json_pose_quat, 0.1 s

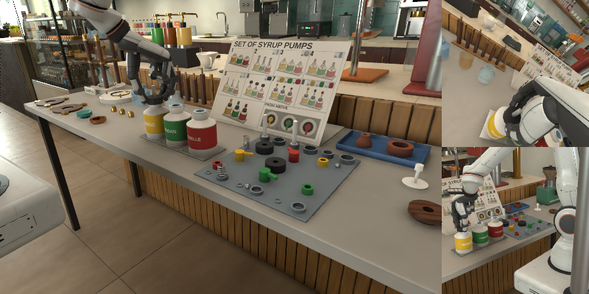R 588 99 129, 1 1 -100, 96 -29 0, 40, tips 21 36 176, 34 97 178, 9 98 178, -15 61 79, -31 59 72. Base. Camera 19 -576 338, 73 55 -41, 59 -81 -4
{"arm": {"position": [0.588, 0.099, 0.129], "rotation": [0.001, -0.802, -0.597, -0.005], "gripper": 0.040, "thumb": [0.021, 0.036, 0.176], "index": [0.034, 0.097, 0.178], "middle": [0.009, 0.098, 0.178], "ring": [-0.015, 0.061, 0.079], "little": [-0.031, 0.059, 0.072]}, "base": [0.000, 0.000, 0.000]}

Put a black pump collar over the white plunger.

{"arm": {"position": [0.588, 0.100, 0.128], "rotation": [0.000, -0.884, -0.468, 0.000], "gripper": 0.026, "thumb": [0.023, 0.050, 0.173], "index": [0.033, 0.088, 0.176], "middle": [0.009, 0.091, 0.175], "little": [-0.030, 0.059, 0.072]}}
